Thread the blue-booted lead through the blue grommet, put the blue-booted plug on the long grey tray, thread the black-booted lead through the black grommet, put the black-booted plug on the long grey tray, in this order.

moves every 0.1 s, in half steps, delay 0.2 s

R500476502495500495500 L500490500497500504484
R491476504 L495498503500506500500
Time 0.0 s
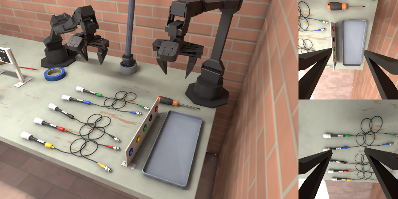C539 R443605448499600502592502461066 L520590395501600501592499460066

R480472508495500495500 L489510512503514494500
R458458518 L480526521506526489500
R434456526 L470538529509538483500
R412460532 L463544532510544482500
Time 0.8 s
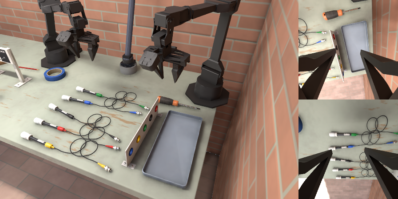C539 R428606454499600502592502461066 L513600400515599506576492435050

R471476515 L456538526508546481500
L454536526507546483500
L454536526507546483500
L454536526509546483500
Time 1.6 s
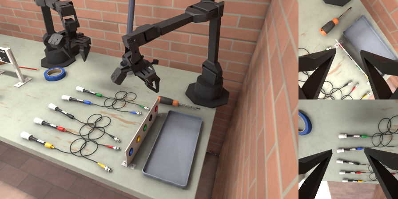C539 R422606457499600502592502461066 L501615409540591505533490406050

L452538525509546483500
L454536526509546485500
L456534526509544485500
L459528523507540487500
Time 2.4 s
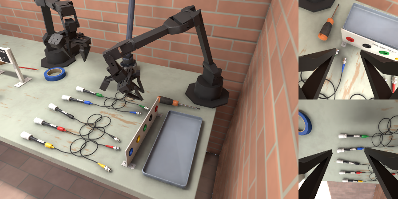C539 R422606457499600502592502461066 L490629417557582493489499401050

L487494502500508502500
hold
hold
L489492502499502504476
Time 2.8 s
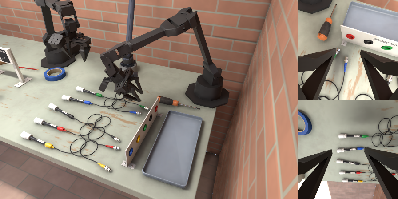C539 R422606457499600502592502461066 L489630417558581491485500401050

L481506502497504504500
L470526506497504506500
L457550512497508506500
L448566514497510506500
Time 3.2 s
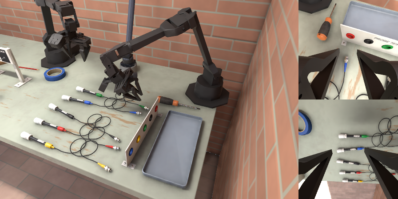C539 R422606457499600502592502461066 L488632417559581491484500401027

L446572516499510506500
L449564512499510506500
L457548510
L466530506497504506500
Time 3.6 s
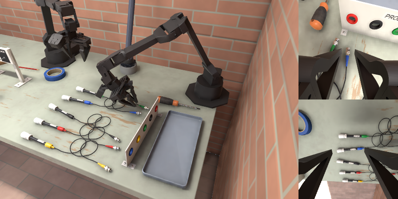C539 R422606457499600502592502461066 L482644419558581488479500402026

L475514505
L481502502497502506500
hold
hold
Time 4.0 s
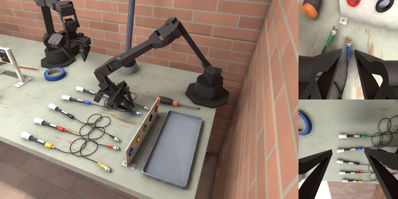C539 R422606457499600502592502461066 L479650420557581487477500403026

hold
L488498500499500504493
L488506500
L492514498500500502500
L496516499500498502500
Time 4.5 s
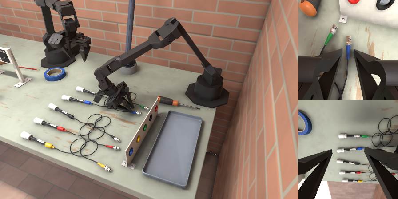C539 R422606457499600502592502461066 L479651420557581487477500403019

L498512500500498502500
hold
hold
L498496498
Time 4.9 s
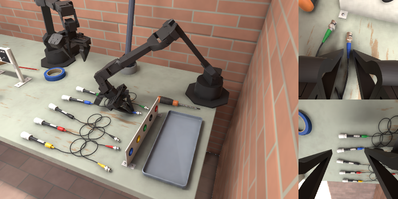C539 R422606457499600502592502461066 L479654420558581487477501403019

L498494498500500502481
hold
hold
hold
hold
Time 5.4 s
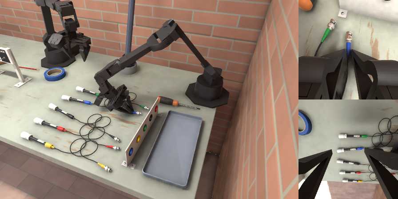C539 R422606457499600502592502461066 L479654420557581487477500403008

hold
L490466488497502506500
L483440474494506511500
L477416453491510513500
L469400431487512516500
L467410406485512515500
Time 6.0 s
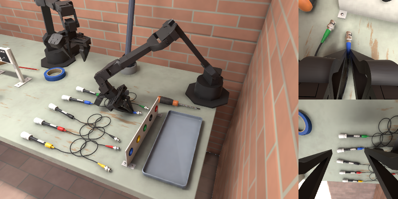C539 R422606457499600502592502461066 L479653419558580485475500403007

L467426388483514513500
L463434375483514513500
L463438366481514513500
L463442364482516511500
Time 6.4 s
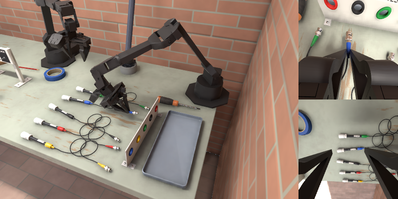C539 R422606457499600502592502461066 L474643406552582476467493406007

L463440364482516511500
L463438364482516511500
L465438367481514513500
L473442377481514513500
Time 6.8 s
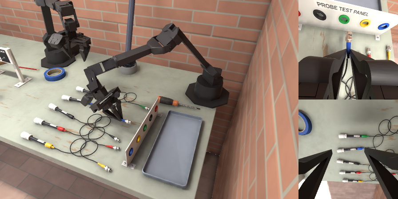C539 R422606457499600502592502461066 L468635384545581463457483411007

L483444391484512511500
L495446422486506511500
L506446450490502510500
L507454475
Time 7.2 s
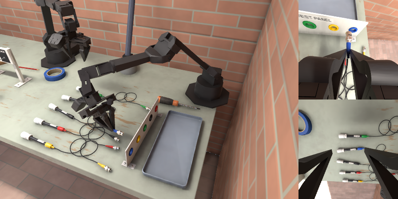C539 R422606457499600502592502461066 L465631369540580455452477415007

L505458487
hold
L503456493
hold
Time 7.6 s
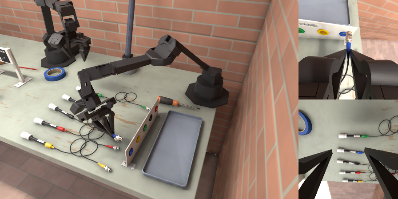C539 R422606457499600502592502461066 L465630365539580454452475416007

hold
hold
hold
hold
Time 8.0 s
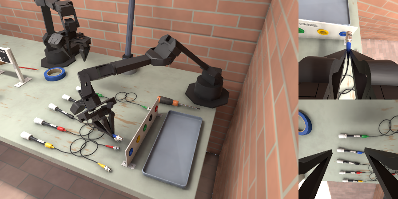C539 R422606457499600502592502461066 L466630365539580454452475416007

hold
hold
hold
hold
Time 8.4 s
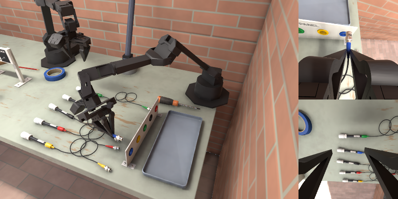C539 R422606457499600502592502461066 L466630365539580454452475416007

hold
hold
hold
hold
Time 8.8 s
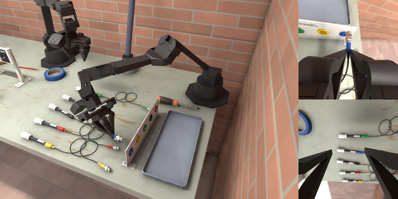C539 R422606457499600502592502461066 L466630365539580454452475416007

hold
hold
hold
hold
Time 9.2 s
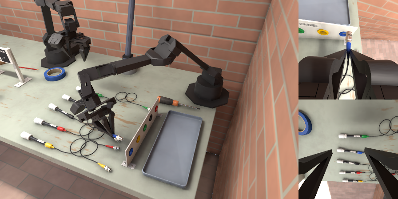C539 R422606457499600502592502461066 L466630365539580454452475416007

L503466493
L505478493
L508492491
L509500487492500509500
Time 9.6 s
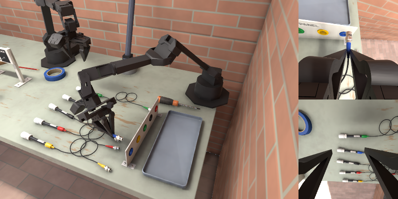C539 R422606457499600502592502461066 L466630365539580454452475416007

L511504486
L511504484
L511500484495500507500
L509494483
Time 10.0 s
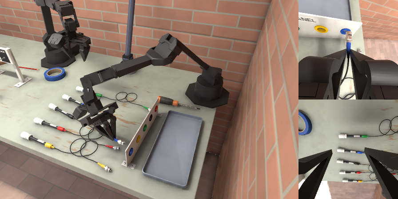C539 R422606457499600502592502461066 L467637365538580453451475417007

L509482485495500507500
L507472487
L504464489
hold
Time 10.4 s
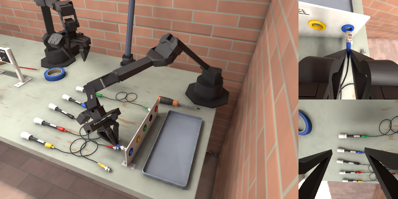C539 R422606457499600502592502461066 L468642364538580453450475417007

hold
L500456488492498509500
L503458486
L507458485
L512458482492500509500
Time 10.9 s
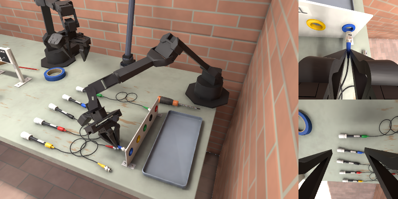C539 R422606457499600502592502461066 L469643364538580453450475417007

L516458479
L521458478492498509500
L523468476495492507500
L528478471495484505500
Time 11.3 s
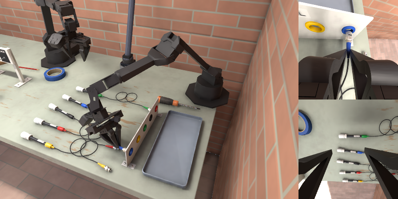C539 R422606457499600502592502461066 L470643363537579452450474418007

L533478468497480504500
L532478470497480504500
L521480476497484506500
L510480482
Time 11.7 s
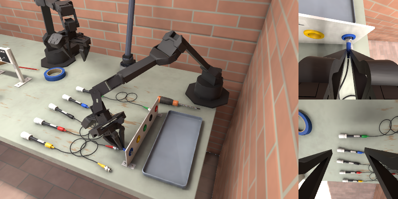C539 R422606457499600502592502461066 L475643360540579454455474415007

hold
hold
hold
hold
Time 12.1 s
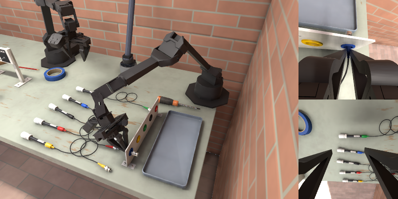C539 R422606457499600502592502461066 L477643359542580456459474413007

hold
hold
hold
hold
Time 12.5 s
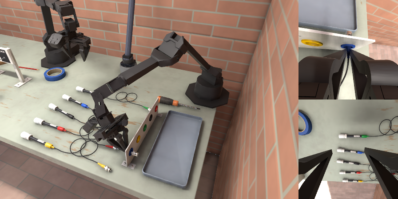C539 R422606457499600502592502461066 L477643359542580457459474413007

hold
hold
hold
hold
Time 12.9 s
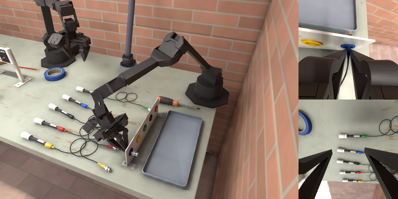C539 R422606457499600502592502461066 L477643359542580457459474413007

hold
hold
hold
hold
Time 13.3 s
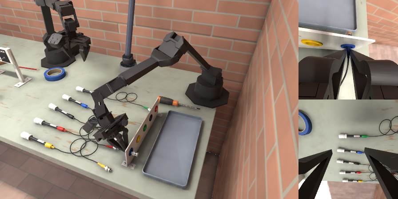C539 R422606457499600502592502461066 L477643359542580457459474413007

hold
hold
hold
hold
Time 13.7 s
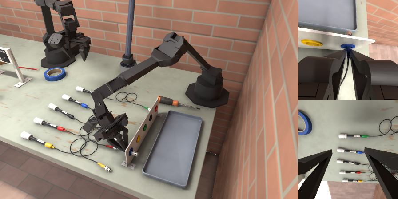C539 R422606457499600502592502461066 L477643359542580457459474413007

hold
hold
hold
hold
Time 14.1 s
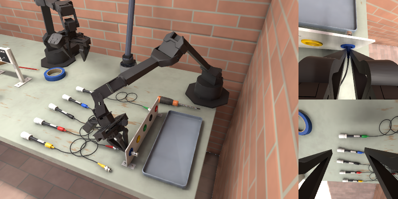C539 R422606457499600502592502461066 L477643359542580457459474413007

hold
hold
hold
hold
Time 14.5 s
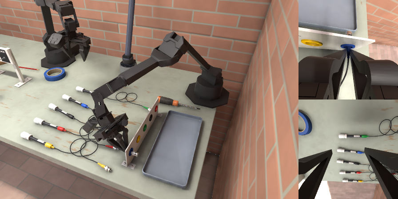C539 R422606457499600502592502461066 L477643359542580457459474413007

L498480491495498503513
hold
hold
hold
